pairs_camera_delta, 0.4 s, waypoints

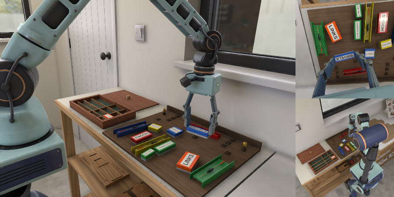R 177 92 741, 0 94 33, -78 -21 60, 78. Base. Camera 433, 1 -94 -34

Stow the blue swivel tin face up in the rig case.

position x=-142 y=-38 z=+74 rotation rx=-0.2 ry=+2.6 rz=+1.4 grip=-10 | base forward=+0 left=+0 turn_left=+0.0
